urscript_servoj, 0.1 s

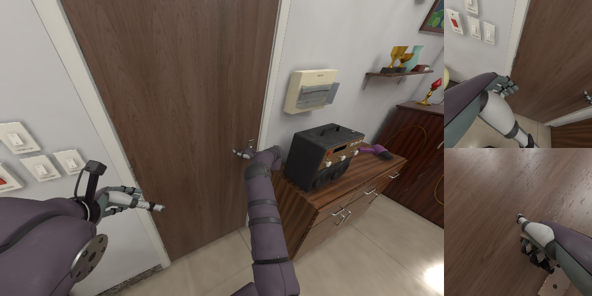R joints 10 61 -69 60 130 83 -108, 747 -499 961, 65 29 -70, 65 27 71, 0, tips 60 114 87, 22 44 64, 5 38 54, -12 35 46, -28 39 57. L joints 0 -31 38 133 -9 37 88, 388 29 1226, 20 -71 -67, -85 -47 23, 114, tips 15 24 137, 21 -109 141, 4 -109 141, -13 -110 136, -28 -111 118. Torso joints 501. Camera 54 -40 1567, 76 -37 -53, -43 -90 0
servoj([0.1707, 1.0632, -1.1995, 1.0399, 2.2686, 1.4400, -1.8866]) # right
rq_move(255) # right
set_thumb([0.060, 0.114, 0.087]) # right
set_index([0.022, 0.044, 0.064]) # right
set_middle([0.005, 0.038, 0.054]) # right
set_ring([-0.012, 0.035, 0.046]) # right
set_little([-0.028, 0.039, 0.057]) # right
servoj([-0.0020, -0.5395, 0.6703, 2.3132, -0.1633, 0.6512, 1.5336]) # left
rq_move(0) # left
set_thumb([0.015, 0.024, 0.137]) # left
set_index([0.021, -0.109, 0.141]) # left
set_middle([0.004, -0.109, 0.141]) # left
set_ring([-0.013, -0.110, 0.136]) # left
set_little([-0.028, -0.111, 0.118]) # left
set_torso([0.501])

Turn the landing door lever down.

servoj([0.1808, 1.0575, -1.2008, 1.0352, 2.2637, 1.4596, -1.8835]) # right
set_index([0.023, 0.045, 0.062]) # right
set_middle([0.005, 0.040, 0.053]) # right
set_ring([-0.012, 0.037, 0.045]) # right
set_little([-0.028, 0.039, 0.056]) # right
servoj([-0.0032, -0.5420, 0.6703, 2.3149, -0.1623, 0.6515, 1.5338]) # left
